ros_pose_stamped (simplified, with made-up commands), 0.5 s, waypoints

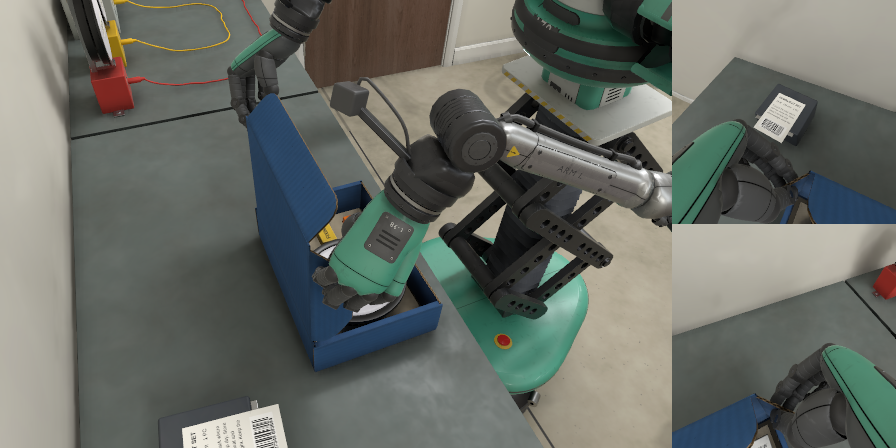R 641 4 225, 17 52 -84, 67 -69 -29, 0, tips 15 40 123, 21 53 124, 4 56 125, -13 57 122, -28 53 110. L 653 305 228, 14 -52 -84, -72 -64 28, 0, tips 14 -39 124, 21 -52 125, 4 -54 125, -13 -53 122, -28 -50 110. Base. Camera 797 648 687, -28 -64 -72, -92 40 1
right_pose: {position: {x: 0.6415, y: 0.0043, z: 0.2251}, orientation: {x: -0.901, y: -0.326, z: -0.178, w: 0.225}}
right_gripper: {position: 0.0000}
right_thumb: {thumb_x: 0.0149, thumb_y: 0.0399, thumb_z: 0.1230}
right_index: {index_x: 0.0213, index_y: 0.0534, index_z: 0.1243}
right_middle: {middle_x: 0.0042, middle_y: 0.0556, middle_z: 0.1246}
right_ring: {ring_x: -0.0129, ring_y: 0.0565, ring_z: 0.1219}
right_little: {little_x: -0.0276, little_y: 0.0529, little_z: 0.1095}
left_pose: {position: {x: 0.6529, y: 0.3054, z: 0.2283}, orientation: {x: 0.890, y: -0.360, z: 0.167, w: 0.223}}
left_gripper: {position: 0.0000}
left_thumb: {thumb_x: 0.0141, thumb_y: -0.0391, thumb_z: 0.1243}
left_index: {index_x: 0.0210, index_y: -0.0523, index_z: 0.1250}
left_middle: {middle_x: 0.0043, middle_y: -0.0537, middle_z: 0.1252}
left_ring: {ring_x: -0.0130, ring_y: -0.0533, ring_z: 0.1224}
left_little: {little_x: -0.0276, little_y: -0.0504, little_z: 0.1096}
base: {forward: 0.0000, left: 0.0000, turn_left: 0.000}

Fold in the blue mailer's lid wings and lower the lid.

right_pose: {position: {x: 0.6321, y: 0.0185, z: 0.2210}, orientation: {x: -0.931, y: -0.091, z: -0.216, w: 0.279}}
right_thumb: {thumb_x: 0.0180, thumb_y: 0.0562, thumb_z: 0.1172}
right_index: {index_x: 0.0208, index_y: 0.0482, index_z: 0.1223}
right_middle: {middle_x: 0.0047, middle_y: 0.0513, middle_z: 0.1229}
right_ring: {ring_x: -0.0122, ring_y: 0.0528, ring_z: 0.1213}
right_little: {little_x: -0.0275, little_y: 0.0529, little_z: 0.1095}
left_pose: {position: {x: 0.6438, y: 0.2922, z: 0.2279}, orientation: {x: 0.928, y: -0.132, z: 0.209, w: 0.280}}
left_thumb: {thumb_x: 0.0170, thumb_y: -0.0578, thumb_z: 0.1167}
left_index: {index_x: 0.0204, index_y: -0.0452, index_z: 0.1222}
left_middle: {middle_x: 0.0047, middle_y: -0.0499, middle_z: 0.1230}
left_ring: {ring_x: -0.0120, ring_y: -0.0476, ring_z: 0.1202}
left_little: {little_x: -0.0275, little_y: -0.0503, little_z: 0.1096}
base: {forward: 0.0002, left: -0.0004, turn_left: 0.000}
